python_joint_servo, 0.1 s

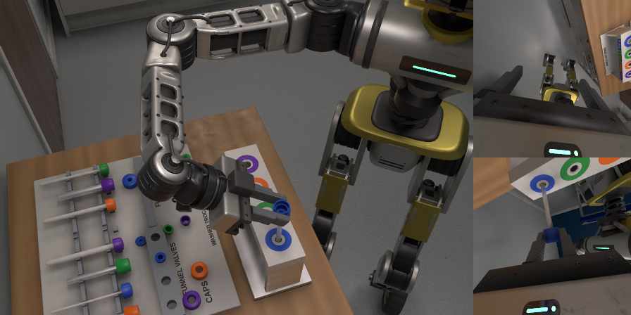R joints 98 54 -99 83 -27 87 -90, 427 -176 229, -36 77 -53, -90 -43 0, 29. L joints 151 40 -109 108 140 -98 64, 307 149 382, 0 0 -100, 0 -100 0, 110. Torso joints 422. Base. Camera 848 -81 910, -57 -23 -79, -37 93 0
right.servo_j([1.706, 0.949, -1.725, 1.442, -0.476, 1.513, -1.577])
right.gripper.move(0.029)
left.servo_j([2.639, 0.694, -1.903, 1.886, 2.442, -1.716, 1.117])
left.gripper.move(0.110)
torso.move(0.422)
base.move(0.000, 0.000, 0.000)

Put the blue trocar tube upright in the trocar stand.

right.servo_j([1.675, 0.948, -1.728, 1.443, -0.491, 1.496, -1.602])
right.gripper.move(0.000)
left.servo_j([2.638, 0.693, -1.903, 1.885, 2.441, -1.716, 1.117])
